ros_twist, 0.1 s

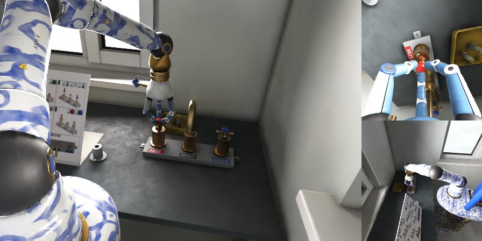R 562 35 126, -1 0 -100, 87 -49 0, 16, tips 0 -18 145, 13 7 144, -13 7 144. Base. Camera -78 -299 564, 79 32 -52, 40 -91 6

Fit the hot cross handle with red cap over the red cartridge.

twist: {linear: {x: -0.001, y: 0.000, z: -0.039}, angular: {x: 0.00, y: 0.00, z: 0.00}}
gripper: {position: 0.001}
thumb: {thumb_x: 0.000, thumb_y: 0.000, thumb_z: 0.000}
index: {index_x: 0.000, index_y: 0.000, index_z: 0.000}
middle: {middle_x: 0.000, middle_y: 0.000, middle_z: 0.000}
cmd_vel: {linear: {x: 0.000, y: 0.000}, angular: {z: 0.00}}
